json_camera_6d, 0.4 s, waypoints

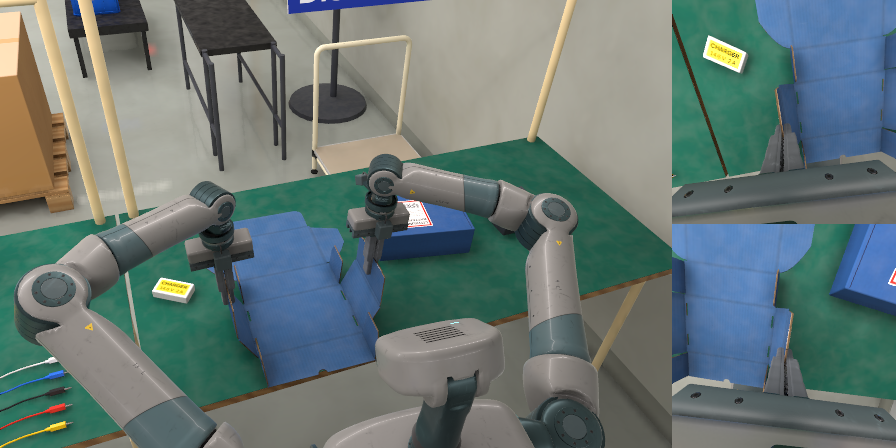R 80 101 1374, -9 78 62, 94 -14 30, 2. L -235 158 1283, 0 76 65, 95 -21 25, 2. Base. Camera 1077, 4 -77 -64
{"right": {"position": [0.080, 0.101, 1.374], "rotation": [-0.321, -0.615, 0.721, 0.943, -0.138, 0.302], "gripper": 0.002}, "left": {"position": [-0.235, 0.158, 1.283], "rotation": [-0.323, -0.613, 0.721, 0.946, -0.209, 0.246], "gripper": 0.002}, "base": [0.000, 0.000, 0.000]}

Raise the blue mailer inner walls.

{"right": {"position": [0.064, 0.099, 1.366], "rotation": [-0.322, -0.613, 0.721, 0.942, -0.133, 0.308], "gripper": 0.000}, "left": {"position": [-0.218, 0.151, 1.285], "rotation": [-0.321, -0.614, 0.721, 0.947, -0.217, 0.237], "gripper": 0.000}, "base": [0.000, 0.000, 0.000]}
